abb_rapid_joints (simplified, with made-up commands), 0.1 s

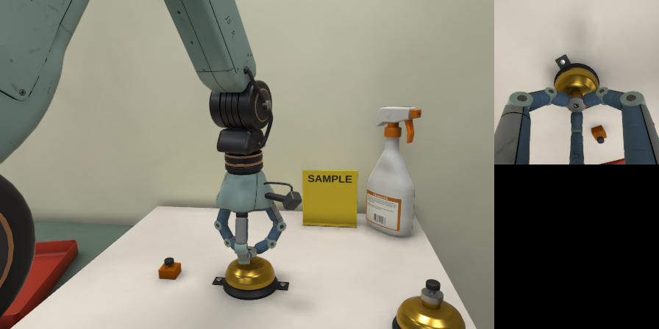R joints -2 18 120 0 32 -140, 392 18 54, 1 0 -100, -80 60 0, 21, tips 0 -19 132, 17 9 132, -15 9 131. Torso joints 221. Base. Camera -105 -309 362, 81 53 -25, 53 -85 -4
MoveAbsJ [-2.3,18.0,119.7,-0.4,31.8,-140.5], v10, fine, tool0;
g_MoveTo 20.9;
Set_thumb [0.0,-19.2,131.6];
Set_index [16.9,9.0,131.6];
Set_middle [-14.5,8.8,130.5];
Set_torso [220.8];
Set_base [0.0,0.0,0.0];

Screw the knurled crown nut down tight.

MoveAbsJ [-2.2,18.2,119.2,0.0,32.3,-110.9], v20, fine, tool0;
g_MoveTo 6.3;
Set_thumb [0.0,-13.3,128.6];
Set_index [8.6,3.6,125.7];
Set_middle [-8.7,3.6,126.4];
Set_base [0.1,0.0,0.0];
